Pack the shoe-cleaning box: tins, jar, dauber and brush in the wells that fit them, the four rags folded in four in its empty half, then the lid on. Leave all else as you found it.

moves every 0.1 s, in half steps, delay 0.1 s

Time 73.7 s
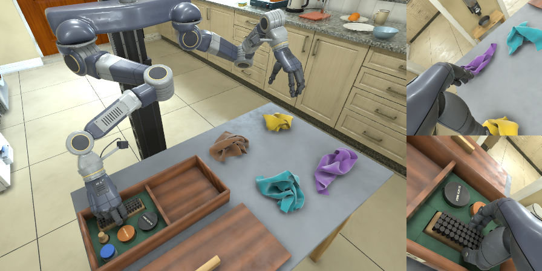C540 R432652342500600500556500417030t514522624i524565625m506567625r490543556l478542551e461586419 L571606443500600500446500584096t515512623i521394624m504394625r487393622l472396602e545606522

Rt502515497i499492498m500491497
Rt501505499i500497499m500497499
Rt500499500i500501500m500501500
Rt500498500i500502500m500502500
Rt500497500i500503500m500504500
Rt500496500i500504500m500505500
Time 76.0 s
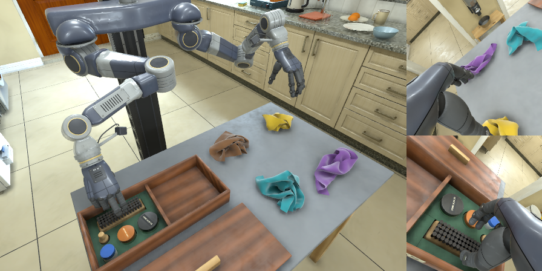C540 R435638345500600500556500417046t515516624i524577625m506577625r490540566l479539559e463578424 L571606443500600500446500584096t515512623i521394624m504394625r487393622l472396602e546606522

R518444528e512466534
R520444529e509466539
R518450528e509472539
R510468518e503484520
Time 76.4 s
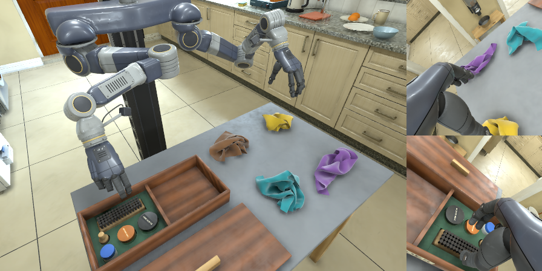C540 R439627351500600500556500417046t515516624i524577625m506577625r490540566l479539559e465572430 L571606443500600500446500584096t515512623i521394624m504394625r487393622l472396602e546606522

Re499494504
hold
hold
hold
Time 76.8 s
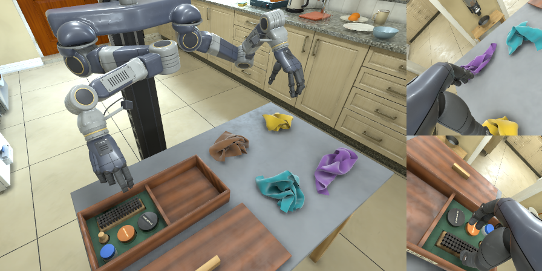C540 R440625352500600500556500417046t515516624i524577625m506577625r490540566l479539559e466570433 L571606443500600500446500584096t515512623i521394624m504394625r487393622l472396602e546606522

L496498501
L494498500 B500501500
L493498498 B500503500
L491498497 B500504500
